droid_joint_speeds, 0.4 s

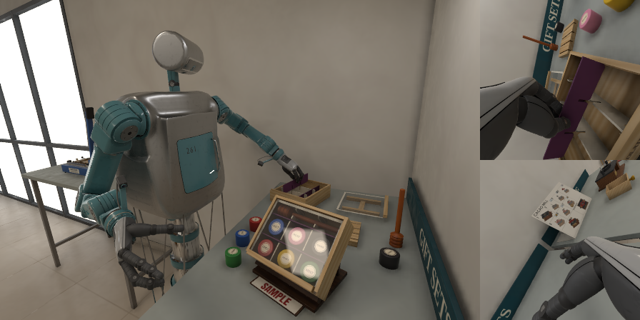R joints -34 3 34 142 32 -36 88, 349 -387 208, 90 41 -17, 35 -90 -27, 96, tips 15 -12 123, 21 106 124, 4 106 125. L joints -39 68 10 130 10 -43 24, 363 411 90, 27 40 -88, -90 43 -8, 0, tips 15 -41 123, 20 -53 125, 3 -52 125. Torso joints 402. Base. Camera 694 -676 499, -49 83 -26, 87 50 -5

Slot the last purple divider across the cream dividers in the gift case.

[0.00, 0.00, 0.00, 0.00, 0.00, 0.00, 0.00, 0.00, 0.000, 0.000, 0.000, 0.000, 0.000, 0.000, 0.000, 0.000, 0.000, 0.15, -0.04, -0.25, -0.15, -0.11, 0.11, 0.05, 1.00, 0.000, 0.000, 0.000, 0.000, 0.000, 0.000, 0.000, 0.000, 0.000, 0.000, 0.000, 0.000, 0.000]
